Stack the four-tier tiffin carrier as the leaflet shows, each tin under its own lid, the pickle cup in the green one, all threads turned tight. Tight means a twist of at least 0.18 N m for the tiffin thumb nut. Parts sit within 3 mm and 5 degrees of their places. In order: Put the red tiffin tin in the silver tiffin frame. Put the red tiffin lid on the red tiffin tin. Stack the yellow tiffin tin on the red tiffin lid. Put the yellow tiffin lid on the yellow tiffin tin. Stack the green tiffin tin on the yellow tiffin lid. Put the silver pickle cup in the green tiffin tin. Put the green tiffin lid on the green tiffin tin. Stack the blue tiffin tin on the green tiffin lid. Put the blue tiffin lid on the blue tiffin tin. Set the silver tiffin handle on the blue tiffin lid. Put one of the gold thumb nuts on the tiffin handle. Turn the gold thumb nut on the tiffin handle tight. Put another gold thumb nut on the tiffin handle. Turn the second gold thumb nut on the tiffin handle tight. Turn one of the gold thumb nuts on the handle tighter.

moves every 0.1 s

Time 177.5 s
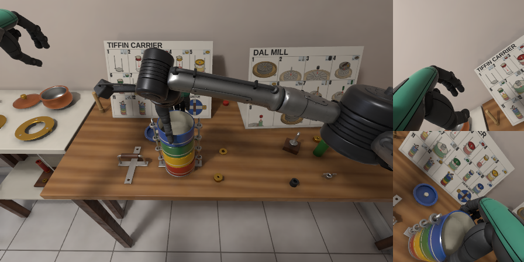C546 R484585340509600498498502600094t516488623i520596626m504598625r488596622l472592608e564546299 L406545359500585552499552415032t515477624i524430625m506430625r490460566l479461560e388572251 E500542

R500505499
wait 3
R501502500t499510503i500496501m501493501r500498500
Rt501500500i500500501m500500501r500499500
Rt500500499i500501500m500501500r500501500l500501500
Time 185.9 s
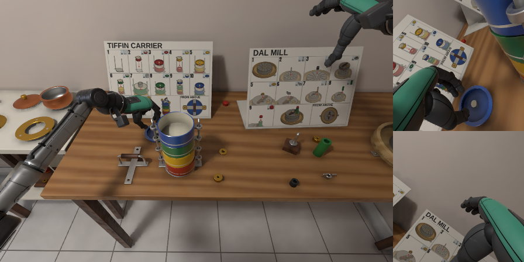C546 R574538364490582557486442581096t515481620i521613620m503613622r488614618l474605602e625542249 L459614371509598518427518434029t515475624i524431625m506431626r490460566l479461560e411581269 E500542

L508509501499504501500
hold
hold
hold
hold
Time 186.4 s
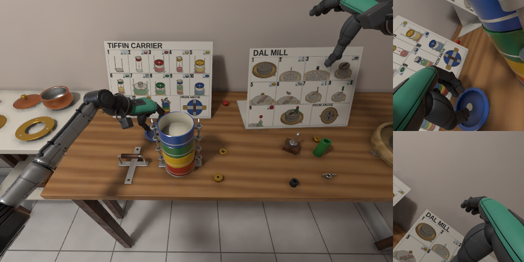C546 R574538365490582557486442580096t515481620i521613620m503613622r488614618l474605602e625542249 L461616371509598516425517437029t515475624i524431625m506431626r490460566l479461560e413581271 E500542

L500500500
hold
L500501500
hold
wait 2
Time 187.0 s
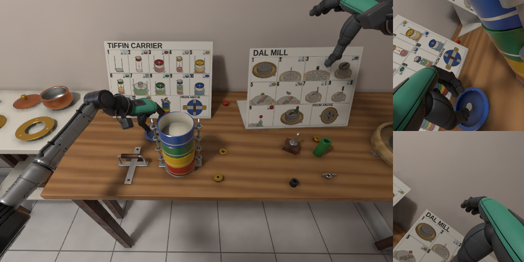C546 R574538365490582557486442580096t515481620i521613620m503613622r488614618l474605602e625542249 L461616371509598516425517437029t515475624i524431625m506431626r490460566l479461560e413581271 E500542

L500506503497500503500
L500512506494500507500
L501515507493500509500
L502516507494500509500
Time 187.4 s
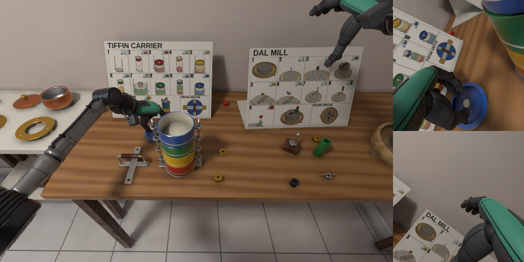C546 R574538364490582557486442581096t515481620i521613620m503613622r488614618l474605602e625542249 L461622373499600508424505436029t515475624i524431625m506431626r490460566l479461560e416579276 E500542

L501516505496500506500
L500514502
L500511500
L500508500
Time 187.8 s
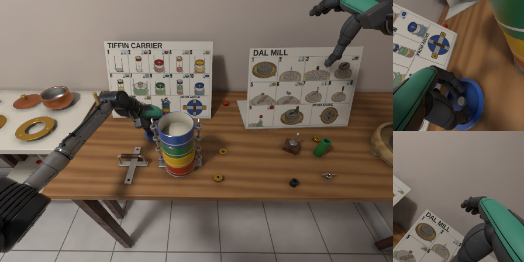C546 R574538365490582557486442580096t515481620i521613620m503613622r488614618l474605602e625542249 L461628374496600506424500435029t515475624i524431625m506431626r490460566l479461560e420578278 E500542

L500504500500500500500
hold
L500500500
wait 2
L500500500
hold
L500501500
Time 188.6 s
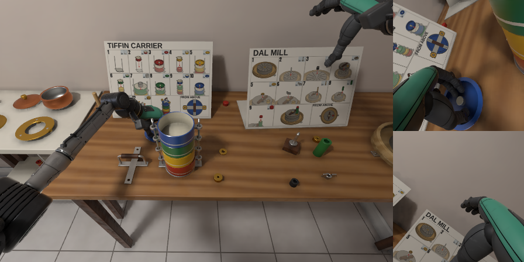C546 R574538365490582557486442580096t515481620i521613620m503613622r488614618l474605602e625542250 L461629375496600506424500436029t515475624i524431625m506431626r490460566l479461560e420579278 E500542

hold
Li499500501
hold
Lt500499500i500502500m500503499
Lt500496501i500506500m500506500
hold
Lt500496500i500506500m500505500
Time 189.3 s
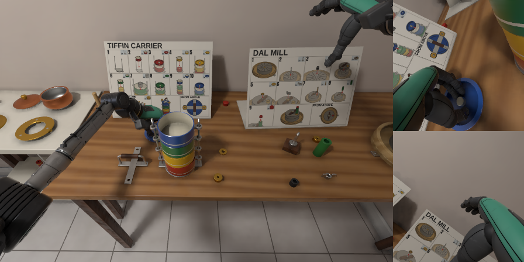C546 R574538365490582557486442580096t515481620i521613620m503613622r488614618l474605602e625542250 L461628375496600506424500435022t515472625i524435626m506436626r490460566l479461560e420579278 E500542

Lt500494500i500506500m500506500
Li500506500m500506500
Lt500495500i500506500m500500499
Lt500500499i500507499
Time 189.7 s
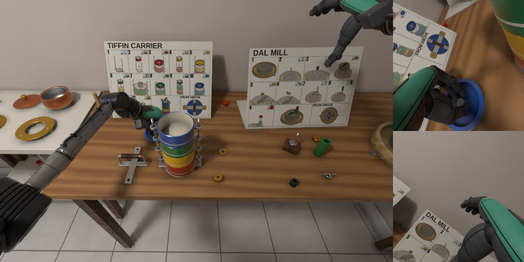C546 R574538365490582557486442580096t515481620i521613620m503613622r488614618l474605602e625542250 L461628375496600506424500435012t515468625i524442626m506440626r490460566l479461560e420579278 E500542

Li500507499m500499499
Lt500495498i499502499m500503499
Lt500488498i499502499m500505499r500500498l500500498
Lt501487497m500505499r500500497l501500497
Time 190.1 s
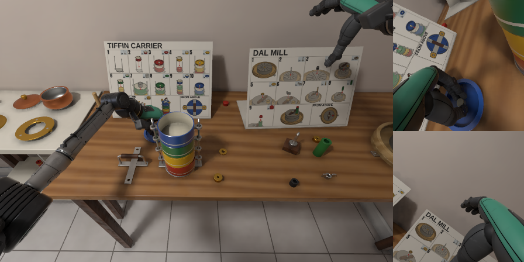C546 R574538365490582557486442580096t515481620i521613620m503613622r488614618l474605602e625542250 L461628375496600505424500435010t515468624i524446625m506440625r490460565l479461559e420579278 E500542

Li499503499r500500497
Lt501490497r500500497l501499497
Lr500500497
Lm500506498r500500497l500500498
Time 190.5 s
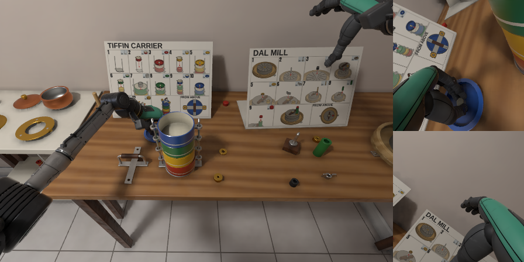C546 R574538365490582557486442580096t515481620i521613620m503613622r488614618l474605602e625542250 L461628375496600505424500435009t515467624i524445625m506439625r490460561l479460555e420579278 E500542

Lr500500497l500500498
hold
Lr500499497l500499498
L500499500
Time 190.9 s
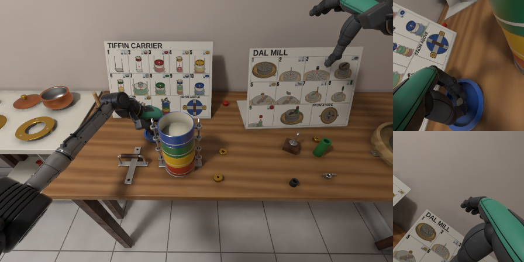C546 R574538365490582557486442580096t515481620i521613620m503613622r488614618l474605602e625542250 L461628375496600505424500436009t515467624i524445625m507440626r490459558l479460553e420579278 E500542

L500496500
L500491500r499499499l500499499
L500480500t501492498i500503499
L500470500t501493499i500502499m499505498r500498500
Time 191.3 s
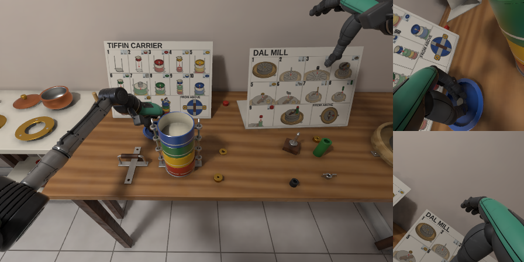C546 R574538364490582557486442581096t515481620i521613620m503613622r488614618l474605602e625542249 L461623374495600505424500435010t516467624i524445626m507440626r490458557l478459552e419578278 E500542

L501459498r500499501l500500501
L503453496t500493498
L505450493t500492497m500505497
L507449491499499500500t500491497i499503499m500506497l501500500
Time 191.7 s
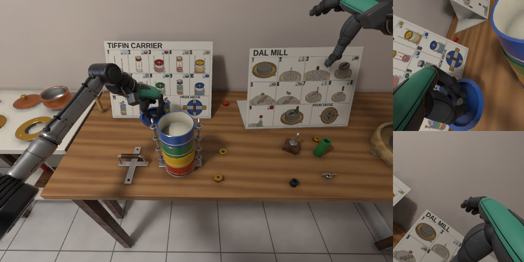C546 R574538365490582557486442580096t515481620i521613620m503613622r488614618l474605602e625542249 L462606373495600506424500436009t516466625i524445625m506440625r490458558l478459552e416574280 E500542

L509450487499498500500r500500499l501500499
L512452484500498500500
L515455480500497500500r500499499
L517457477499497500500r500499499
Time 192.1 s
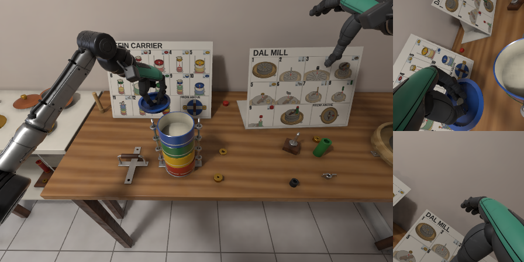C546 R574538365490582557486442581096t515481620i521613620m503613622r488614618l474605602e625542249 L468583365495600506426500432009t516466624i524445625m506440625r490457557l479459552e414570282 E500542

L519461474499497500500
L521464471500497500500
L524471467
L527480464499498500500
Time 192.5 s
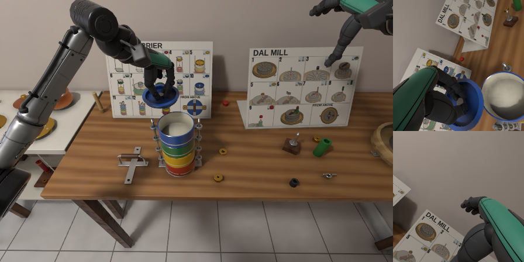C546 R574538365490582557486442581096t515481620i521613620m503613622r488614618l474605602e625542249 L478569352495600506429500430009t516466624i524445625m506440625r490457556l479459551e414568283 E500542

L528493463499497500500
L525504466
L517513477499499500500
L508517489499499500500t499491498
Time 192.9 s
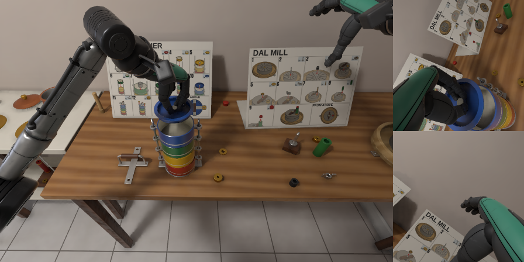C546 R574538365490582557486442580096t515481620i521613620m503613622r488614618l474605602e625542250 L486571340494600505431500428009t516466624i524445625m506440625r490457556l479459551e416572282 E500542

L502512497
hold
hold
hold
L500500500
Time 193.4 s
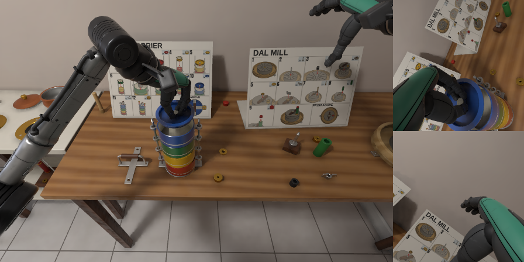C546 R574538365490582557486442580096t515481620i521613620m503613622r488614618l474605602e625542249 L487574339494600505431499427009t516466625i524445625m506440625r490457556l479459551e416573281 E500542

L500502499
L500505499499500500500
L500506499
L500505500499500500500
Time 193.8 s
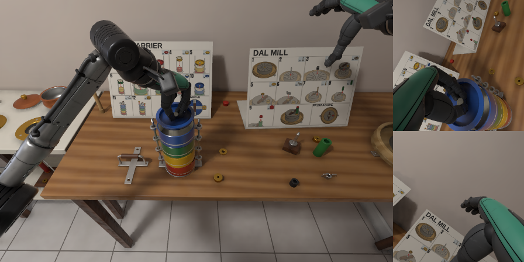C546 R574538364490582557486442580096t515481620i521613620m503613622r488614618l474605602e625542249 L487576339494600504431499427009t516466625i524445625m506440625r490457556l479459551e416574280 E500542

L500505500
L500505499499500500500
L499505499
L499504500
